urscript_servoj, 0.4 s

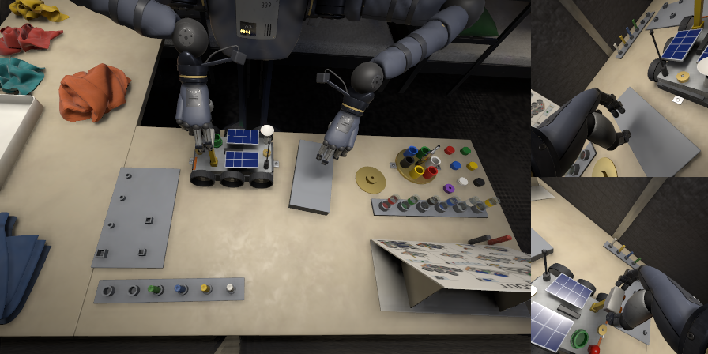R joints 125 40 -118 125 72 -67 90, 488 -121 206, 0 2 -100, 100 0 0, 53, tips 15 13 124, 24 81 126, 6 81 125, -10 43 56, -22 42 51. L joints 116 64 -123 127 66 -47 47, 479 210 133, 0 -1 -100, -91 42 0, 32, tips 15 -23 124, 24 -70 125, 6 -70 125, -10 -40 66, -21 -39 60. Torso joints 701. Base. Camera 883 -7 744, -46 6 -89, 1 100 6
servoj([2.1903, 0.6989, -2.0585, 2.1852, 1.2503, -1.1609, 1.5643]) # right
rq_move(113) # right
set_thumb([0.015, 0.013, 0.124]) # right
set_index([0.024, 0.081, 0.126]) # right
set_middle([0.006, 0.081, 0.125]) # right
set_ring([-0.010, 0.043, 0.056]) # right
set_little([-0.022, 0.042, 0.051]) # right
servoj([2.0323, 1.1217, -2.1553, 2.2099, 1.1603, -0.8177, 0.8270]) # left
rq_move(169) # left
set_thumb([0.015, -0.023, 0.124]) # left
set_index([0.024, -0.070, 0.125]) # left
set_middle([0.006, -0.070, 0.125]) # left
set_ring([-0.010, -0.040, 0.066]) # left
set_little([-0.021, -0.039, 0.060]) # left
set_torso([0.701])
set_base([0.000, 0.000, 0.0000])

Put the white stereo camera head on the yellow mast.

servoj([2.2516, 0.8004, -2.0345, 2.1976, 1.3289, -1.1873, 1.4464]) # right
rq_move(97) # right
set_thumb([0.015, 0.009, 0.124]) # right
set_index([0.024, 0.083, 0.125]) # right
set_middle([0.006, 0.083, 0.125]) # right
set_ring([-0.010, 0.041, 0.063]) # right
set_little([-0.022, 0.040, 0.057]) # right
servoj([2.0332, 1.1186, -2.1538, 2.2131, 1.1576, -0.8214, 0.8335]) # left
rq_move(170) # left
